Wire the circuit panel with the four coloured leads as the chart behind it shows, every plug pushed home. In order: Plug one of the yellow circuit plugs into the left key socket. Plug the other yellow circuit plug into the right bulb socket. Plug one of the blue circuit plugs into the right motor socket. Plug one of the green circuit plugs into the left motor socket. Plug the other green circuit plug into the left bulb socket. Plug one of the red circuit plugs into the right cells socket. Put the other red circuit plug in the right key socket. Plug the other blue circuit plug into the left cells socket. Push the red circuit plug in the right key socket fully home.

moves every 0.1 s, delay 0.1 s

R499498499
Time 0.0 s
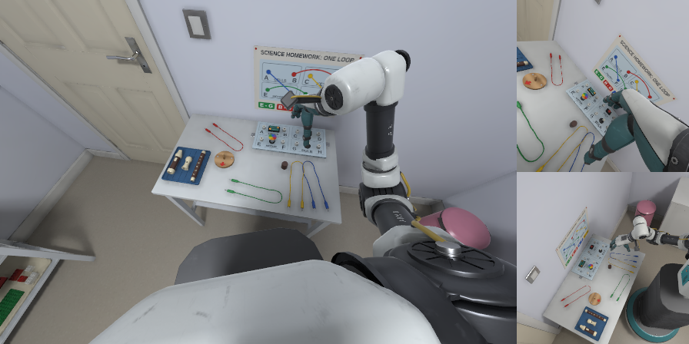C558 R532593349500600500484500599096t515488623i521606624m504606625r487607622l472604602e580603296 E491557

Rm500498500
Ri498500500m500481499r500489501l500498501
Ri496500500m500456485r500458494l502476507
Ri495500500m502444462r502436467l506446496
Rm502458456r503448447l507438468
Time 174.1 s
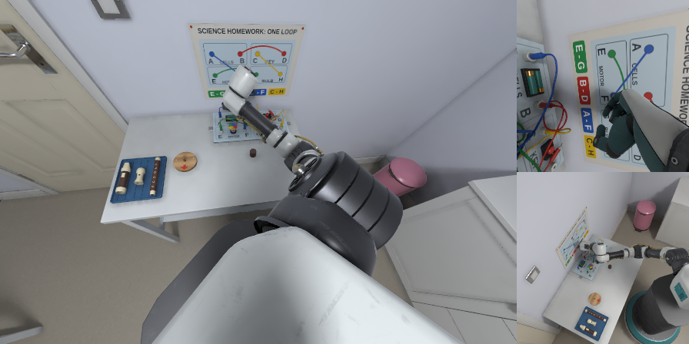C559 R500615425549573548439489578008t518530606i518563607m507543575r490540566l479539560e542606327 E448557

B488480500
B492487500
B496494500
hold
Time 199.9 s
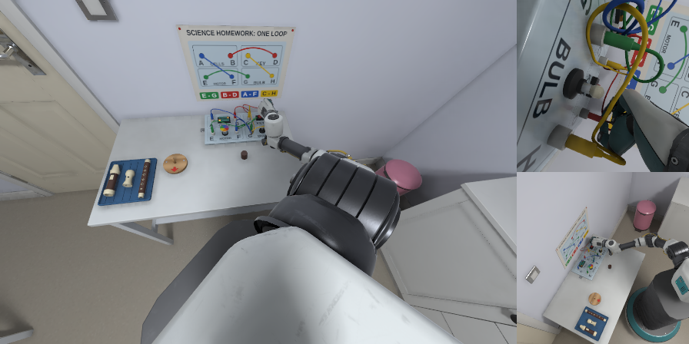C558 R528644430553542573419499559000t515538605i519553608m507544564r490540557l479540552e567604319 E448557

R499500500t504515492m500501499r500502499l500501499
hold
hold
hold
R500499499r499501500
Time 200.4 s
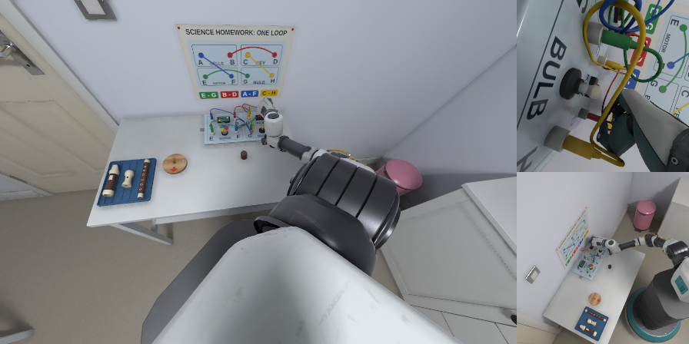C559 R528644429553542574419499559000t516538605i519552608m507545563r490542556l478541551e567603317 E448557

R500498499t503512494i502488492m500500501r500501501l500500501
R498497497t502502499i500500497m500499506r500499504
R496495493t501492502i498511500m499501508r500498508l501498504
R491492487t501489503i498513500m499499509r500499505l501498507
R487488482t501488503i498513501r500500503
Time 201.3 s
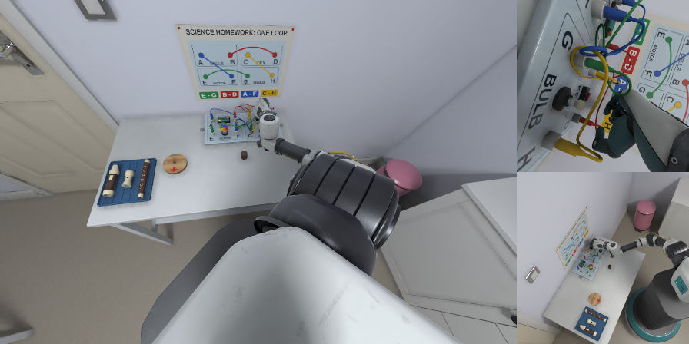C559 R521638420553542574419499559013t517527607i517567608m506543574r490541564l479539559e570604314 E448557

R494494491
Rr500499501
hold
hold
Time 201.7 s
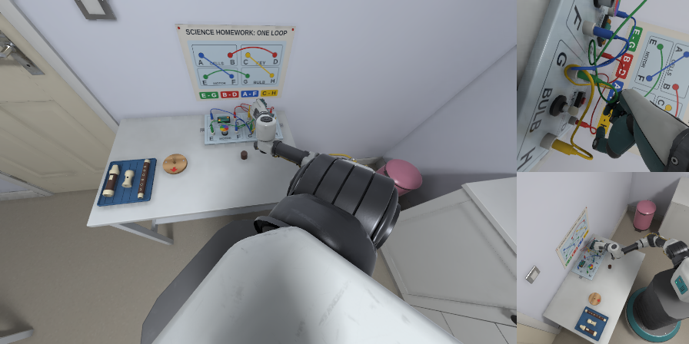C559 R519637417554542573420499559013t517527606i518567608m506543574r490540566l479539560e570604314 E448557

hold
hold
hold
R499499500
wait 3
R501486499500501499500t499494500i499506500
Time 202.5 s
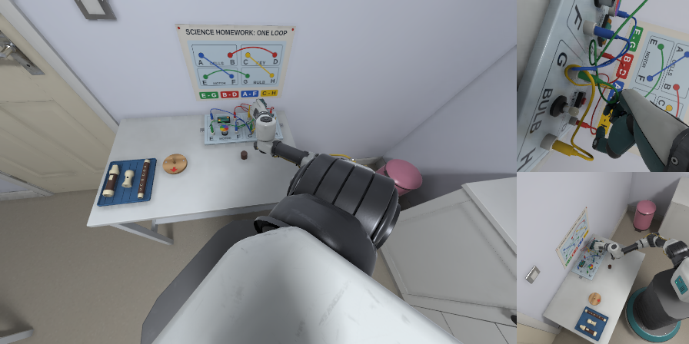C559 R519637417554542573420499559013t517527606i518567608m506543574r490540566l479539560e570604314 E448557

R504475495500502499500t498484506i498517508
R508473478500505499500t497483509
R512481459500508499500
R512488445501510499500
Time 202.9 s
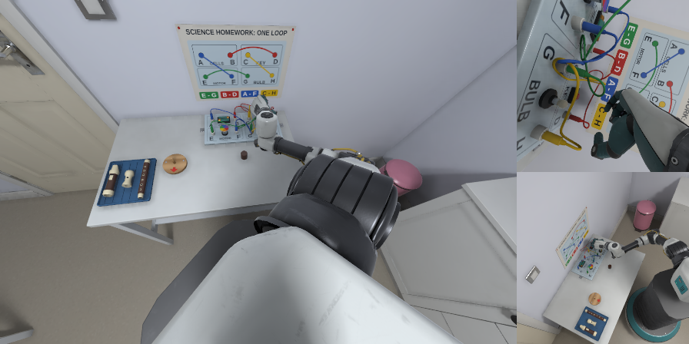C559 R521630412557541571422500563035t515512613i516582615m506543575r490540566l479539560e577596315 E448557

R510493441501511499500t500499501
R507497440500512500500
R506499440500512500500t501500500
R505499440500512500500
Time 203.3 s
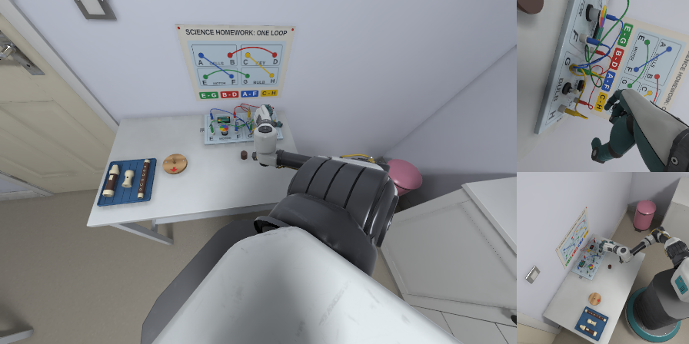C559 R525628390566541563431499573039t515510615i516583616m506543575r490540566l479539560e579602304 E448557

R504500440500511500500
R502499446500509501500
R501500454500507500500
R501500464499505500500
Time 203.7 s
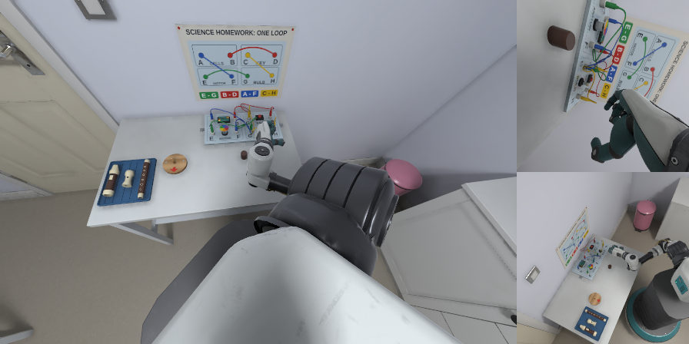C559 R527627368573541554441498581039t515509615i516583616m506543575r490540566l479539560e573615282 E448557

R500500474499503500500
R500499486500502500500
hold
R499499499
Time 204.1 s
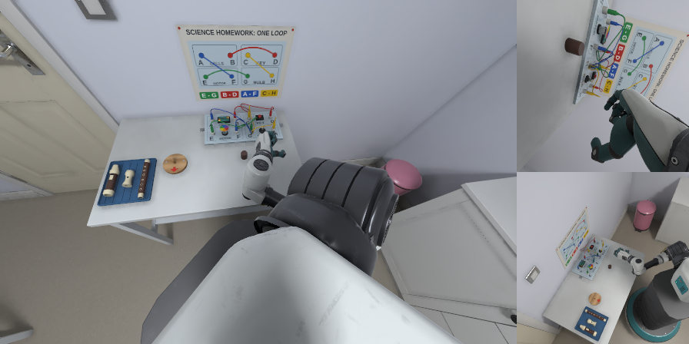C559 R528628360575542551445499583039t515509615i516583616m506543575r490540566l479539560e569618273 E448557

hold
hold
hold
hold
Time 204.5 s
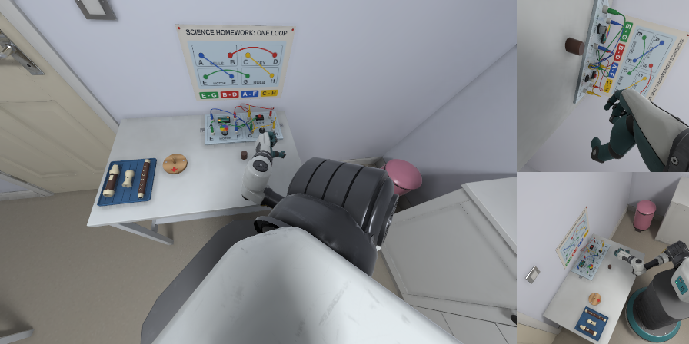C559 R527628360576541551445499583039t515509615i516583616m506543575r490540566l479539560e569618273 E448557

hold
hold
hold
hold
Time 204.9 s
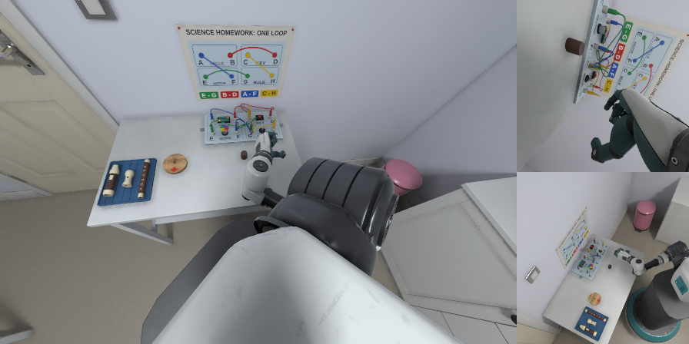C559 R527628360576542551445499583039t515509615i516583616m506543575r490540566l479539560e569618273 E448557

hold
hold
hold
hold
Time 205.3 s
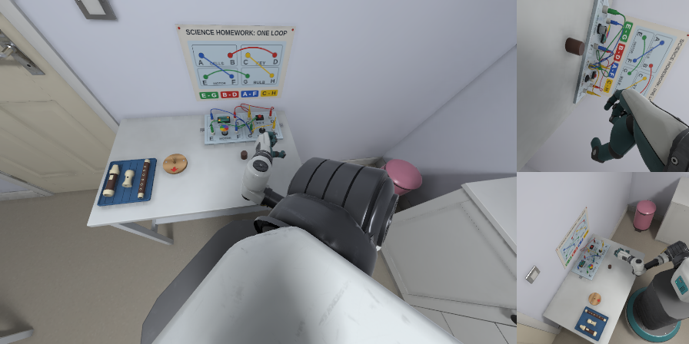C559 R527628360576542551445499583039t515509615i516583616m506543575r490540566l479539560e569618273 E448557

done
